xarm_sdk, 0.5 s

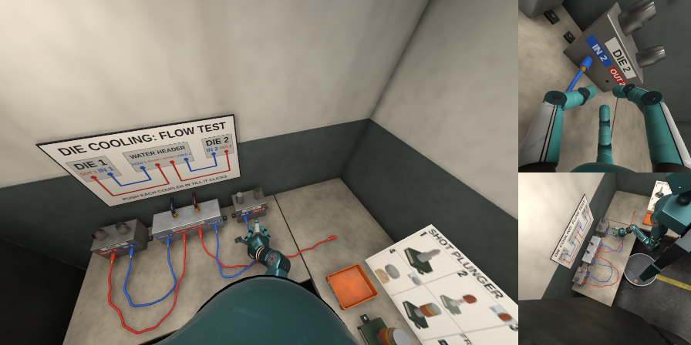R 469 55 88, 90 16 -41, 35 -82 46, 30, tips 0 -23 152, 20 12 152, -20 12 153. Base. Camera 108 8 852, 68 7 -73, 10 -99 0
arm.set_servo_cartesian([469.4, 54.8, 88.4, 131.7, -52.1, 64.8])
arm.set_gripper_position(172)
arm.move_thumb(0.0, -23.0, 152.4)
arm.move_index(20.1, 11.6, 152.2)
arm.move_middle(-20.5, 11.8, 152.8)
base.move(0.0, 0.0, 0.0)

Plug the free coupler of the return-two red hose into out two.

arm.set_servo_cartesian([468.5, -36.3, 75.9, 136.3, -50.0, 39.5])
arm.set_gripper_position(174)
arm.move_thumb(0.0, -23.8, 153.1)
arm.move_index(19.7, 11.3, 152.2)
arm.move_middle(-20.5, 11.4, 152.1)
base.move(-0.1, 0.0, 0.0)
